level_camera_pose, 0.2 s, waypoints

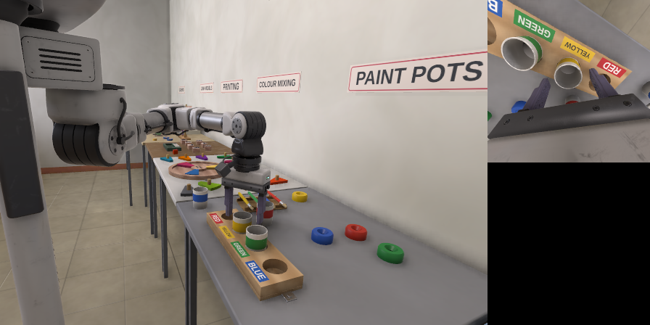R 14 282 621, 0 100 0, -90 0 44, 76. Base. Camera 1130, 1 23 97, 100 -5 0
R503571405500600500410500544076 B500500500

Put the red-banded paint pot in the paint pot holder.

R514564421500600500410500544080
